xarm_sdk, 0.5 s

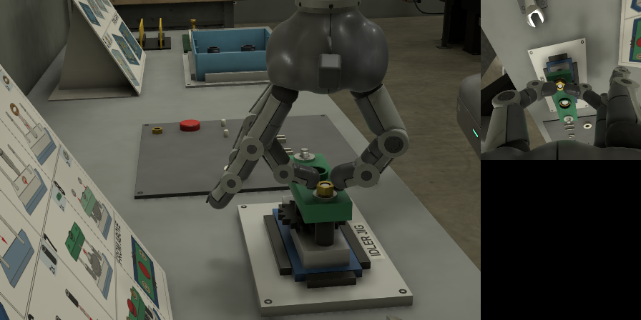R 370 362 968, 0 0 -100, 100 -3 0, 9, tips 0 -18 158, 30 102 174, 0 14 160, -30 96 176. Camera 372 994 1231, 12 -93 -35, -99 -12 -2
arm.set_servo_cartesian([370.4, 361.7, 968.0, 180.0, 0.1, 88.6])
arm.set_gripper_position(52)
arm.move_thumb(0.0, -18.3, 158.1)
arm.move_index(30.3, 102.4, 173.7)
arm.move_middle(0.0, 14.4, 160.2)
arm.move_ring(-30.3, 95.8, 175.9)

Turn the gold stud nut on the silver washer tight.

arm.set_servo_cartesian([369.6, 359.5, 967.8, 180.0, 0.0, 50.6])
arm.set_gripper_position(0)
arm.move_thumb(0.0, -11.8, 154.1)
arm.move_index(30.3, 107.8, 170.0)
arm.move_middle(0.0, 4.3, 154.9)
arm.move_ring(-30.3, 95.6, 176.0)
